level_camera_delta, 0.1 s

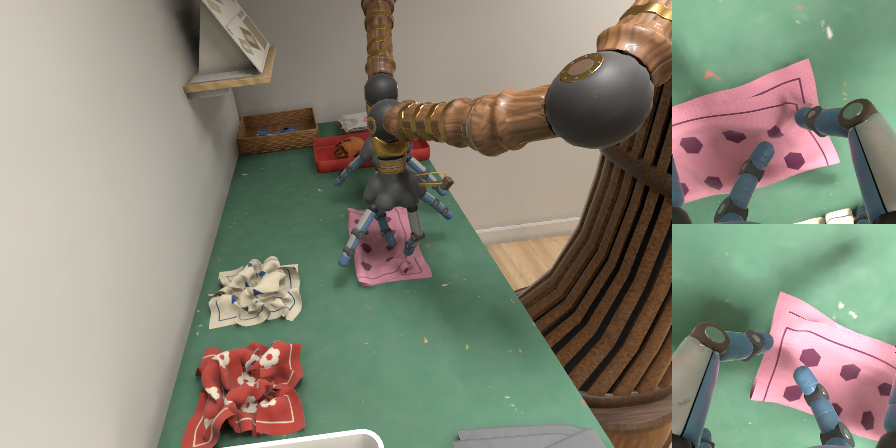R 83 581 1082, 3 100 8, -36 8 -93, 39, tips 0 -29 178, 146 0 157, 0 30 178, -146 0 158. L 84 581 834, 4 100 -8, 51 -9 -86, 39, tips 0 29 179, 146 0 157, 0 -30 179, -146 0 157. Base. Camera 644, -5 52 85, 99 10 0

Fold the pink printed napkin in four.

R498485505500501500501i500500500m500500500r500500500 L501485496500499500500t500500500m500500500 B500500500
